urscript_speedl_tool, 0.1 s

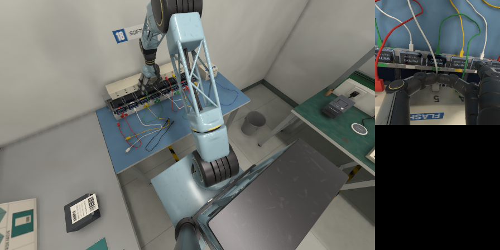R -253 684 768, -10 99 -9, -79 -13 -59, 0, tips 0 -12 159, 30 95 176, 0 7 161, -30 95 177. Base. Camera 1631, 0 85 53, 100 0 0

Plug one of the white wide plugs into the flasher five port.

speedl(in_tool([-0.022, -0.001, 0.000, 0.00, 0.02, -0.01]), a=5)
rq_move(255)
set_thumb([0.000, 0.000, 0.000])
set_index([0.000, 0.000, 0.000])
set_middle([0.000, 0.000, 0.000])
set_ring([0.000, 0.000, 0.000])
set_base([0.000, 0.000, 0.00])
